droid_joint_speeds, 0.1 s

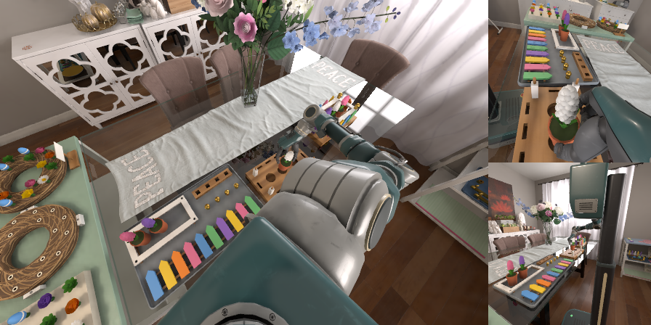R joints -34 51 31 81 100 -91 -75, 223 -456 112, -31 25 -92, 62 78 0, 34, tips 15 13 125, 15 79 126, 7 45 63, -10 43 56, -22 41 51. Torso joints 811. Base. Head -46 60. Camera 96 -54 755, 35 -35 -87, -72 -69 0

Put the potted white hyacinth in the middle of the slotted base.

[0.07, -0.05, -0.11, -0.11, -0.05, 0.05, -0.10, 0.81, 0.000, 0.000, 0.000, 0.000, 0.000, 0.000, 0.000, 0.000, 0.000, 0.000, 0.000, 0.000, 0.000, 0.000, 0.000, 0.000, 0.000, 0.000, 0.00, 0.00, 0.00]
